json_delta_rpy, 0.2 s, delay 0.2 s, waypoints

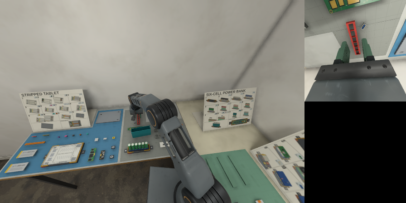R 527 331 881, 0 0 -100, -18 98 0, 35. Base. Camera 22 173 1530, 72 6 -69, 8 -100 0

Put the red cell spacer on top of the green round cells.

{"arm": {"position": {"x": 1.1, "y": 0.8, "z": -1.7}, "rotation": {"roll": 0.0, "pitch": -0.2, "yaw": 0.3}}}
